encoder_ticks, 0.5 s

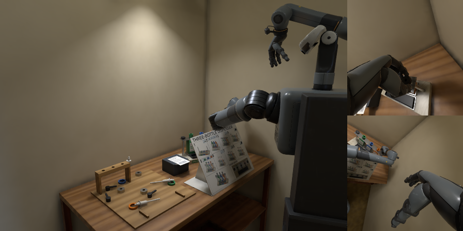R joints 143 30 -81 62 -69 104 -149, 387 117 640, -7 -39 -92, 89 39 -23, 96, tips 17 -13 122, 29 106 123, 6 107 125, -18 107 121. L joints 42 48 -36 76 24 -99 98, 653 437 180, 0 1 -100, -20 -98 -1, 22, tips 17 -29 123, 25 -68 124, 6 -67 124, -13 -42 57. Torso joints 740. Base. Camera -967 267 653, 93 29 -23, 29 -96 -1
3676,2394,1129,2758,1265,3236,354,96,17,-13,122,29,106,123,6,107,125,-18,107,121,2525,2592,1637,2908,2319,924,3162,22,17,-29,123,25,-68,124,6,-67,124,-13,-42,57,740,0,0,2048

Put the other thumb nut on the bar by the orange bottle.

3676,2394,1129,2757,1265,3236,354,96,17,-13,122,29,106,124,6,107,125,-18,107,121,2519,2587,1633,2900,2314,936,3166,7,18,-39,120,24,-62,123,6,-62,122,-13,-41,57,740,0,0,2048
